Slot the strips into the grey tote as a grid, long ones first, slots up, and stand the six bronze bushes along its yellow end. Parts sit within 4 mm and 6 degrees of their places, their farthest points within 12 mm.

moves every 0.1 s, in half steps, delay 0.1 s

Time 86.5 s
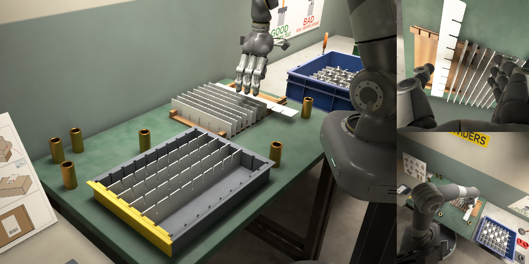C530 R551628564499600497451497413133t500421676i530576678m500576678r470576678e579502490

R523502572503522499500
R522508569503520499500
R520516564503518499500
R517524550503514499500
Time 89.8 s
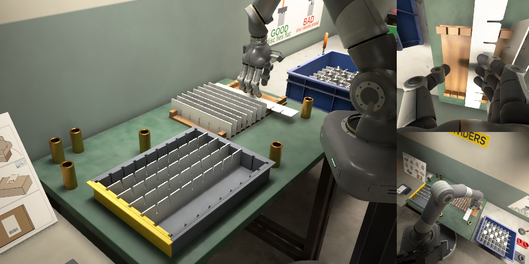C530 R557644585511599512434517426059t500458676i530540678m500540678r470540678e567514502

R500504500
R498504499503500497500
R500506500503500497500
R499506497503500497500
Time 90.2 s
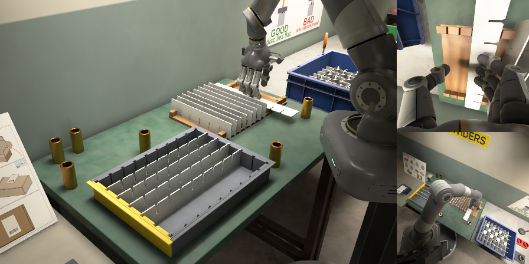C530 R557645585513598516435521427059t500458676i530540678m500540678r470541678e565514501

R501506498
R500508500501500498500
hold
hold
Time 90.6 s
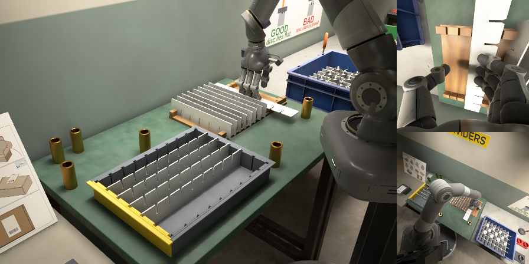C530 R557646585514598516436522427059t500458676i530540678m500540678r470540678e564515500

R500504504i500501501r500500501
R502504512
R503504519
R505504526
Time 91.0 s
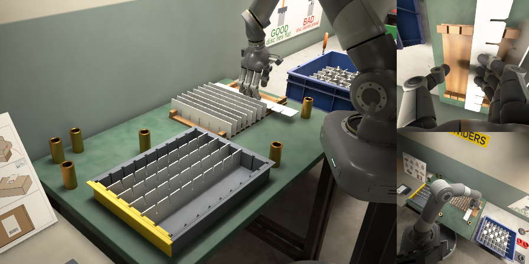C530 R557646587514598516435522427059t500458676i530540678m500540678r470540678e564515502

R506504533r500501500
R507504537e493520519
R507504537503502499500
R505504536
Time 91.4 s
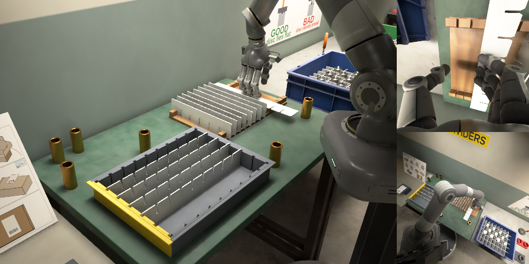C530 R559646594515598516435522427059t500458676i530541678m500540678r470540678e564519506

R505502530
R505500526
R506500517
R505498509
